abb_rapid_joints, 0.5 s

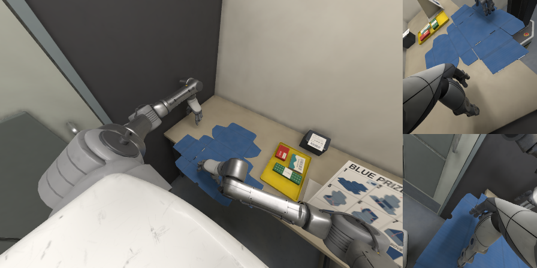R joints 49 13 -90 106 34 -50 21, 357 203 825, 0 2 -100, 0 100 2, 104, tips 9 -10 133, 25 113 135, 6 113 135, -11 113 131. L joints 32 48 -15 68 67 -93 -84, 609 545 864, -1 37 -93, -2 93 37, 72, tips 13 -18 137, 25 -117 133, 7 -97 137, -13 -97 133. Torso joints 812. Base. Head 39 50. Camera 116 52 1507, 50 41 -77, 63 -78 0
T_ROB_R: MoveAbsJ [49.5,12.9,-90.0,106.5,33.8,-50.3,20.8], vmax, fine, tool0;
T_ROB_R: g_MoveTo 103.7;
T_ROB_R: Set_thumb [8.7,-10.1,133.0];
T_ROB_R: Set_index [25.1,112.8,134.7];
T_ROB_R: Set_middle [6.2,113.0,135.1];
T_ROB_R: Set_ring [-11.4,113.2,131.3];
T_ROB_L: MoveAbsJ [32.1,48.1,-15.5,68.2,66.9,-93.5,-84.5], vmax, fine, tool0;
T_ROB_L: g_MoveTo 72.0;
T_ROB_L: Set_thumb [13.0,-18.4,137.0];
T_ROB_L: Set_index [25.4,-116.5,133.4];
T_ROB_L: Set_middle [7.2,-96.7,136.6];
T_ROB_L: Set_ring [-12.6,-96.8,133.5];
Set_torso [812.3];
Set_base [0.0,0.0,0.0];
Set_head [39.1,49.8];

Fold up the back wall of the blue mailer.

T_ROB_R: Set_thumb [8.8,-9.9,133.1];
T_ROB_R: Set_index [24.9,112.2,134.9];
T_ROB_R: Set_ring [-11.4,113.0,131.4];
T_ROB_L: g_MoveTo 9.4;
T_ROB_L: Set_thumb [24.6,-75.9,112.6];
T_ROB_L: Set_index [26.5,-127.6,128.2];
T_ROB_L: Set_middle [5.3,-69.6,130.9];
T_ROB_L: Set_ring [-15.2,-70.0,130.2];
Set_base [0.2,0.0,0.0];
